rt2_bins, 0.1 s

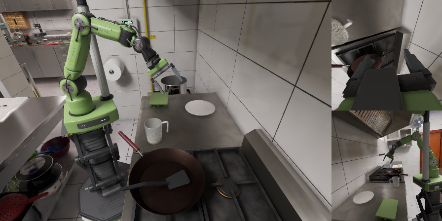R 347 423 351, 41 42 -81, 22 82 53, 94. Camera 986 81 672, -76 36 -54, 45 89 -4

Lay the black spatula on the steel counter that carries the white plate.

0 154 110 113 129 140 103 0
